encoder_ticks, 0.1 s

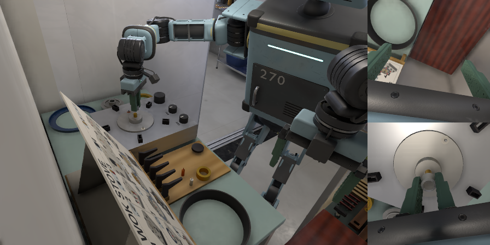R joints 89 67 -69 104 83 -93 99, 461 -390 958, 0 1 -100, 89 46 0, 21. L joints 124 36 -92 91 102 -96 55, 520 192 1099, 0 0 -100, 0 100 0, 110. Torso joints 459. Base. Camera 912 192 1426, -64 -50 -59, -66 75 8
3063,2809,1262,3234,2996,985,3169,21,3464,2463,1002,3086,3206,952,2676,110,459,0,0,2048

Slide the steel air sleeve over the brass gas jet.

3047,2811,1258,3223,2983,1003,3156,0,3464,2462,1002,3085,3206,951,2676,110,459,0,0,2048
